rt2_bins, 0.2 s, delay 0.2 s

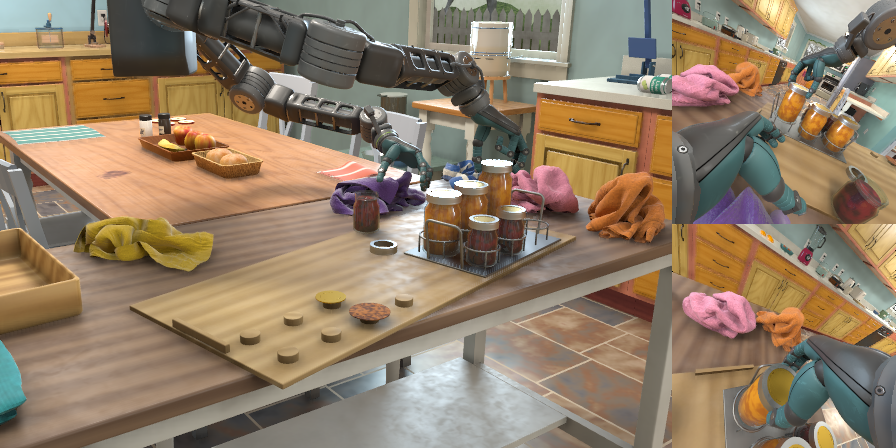R 682 -286 158, 0 1 -100, 99 -17 0, 62, tips 14 9 125, 23 86 126, 6 85 126, -10 43 56. L 541 -92 92, -41 -72 -55, -87 50 -1, 86, tips 15 4 124, 21 -98 125, 4 -98 126, -12 -98 121. Base. Camera -42 -1648 496, 25 92 -30, 97 -26 1

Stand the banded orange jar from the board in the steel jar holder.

0 128 128 117 128 128 128 131 128 127 128 128 128 128 128 128 128 128 128 128 128 128 128 128 128 128 26 128 128 128 128 128 128 128 128 128 128 128 128 128 128 128
